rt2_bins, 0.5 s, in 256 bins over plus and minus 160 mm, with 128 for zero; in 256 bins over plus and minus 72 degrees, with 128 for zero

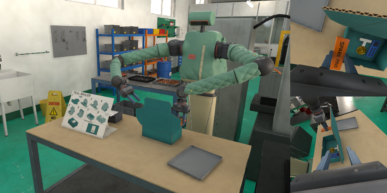R 765 -230 266, 1 83 -56, 100 -4 -4, 50. L 685 84 152, 1 1 -100, -4 -100 -1, 35. Base. Camera 2021 574 745, -83 -48 -29, -51 86 2

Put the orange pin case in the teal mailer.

0 128 128 128 128 128 128 139 131 74 91 128 128 127 196 128 128 128
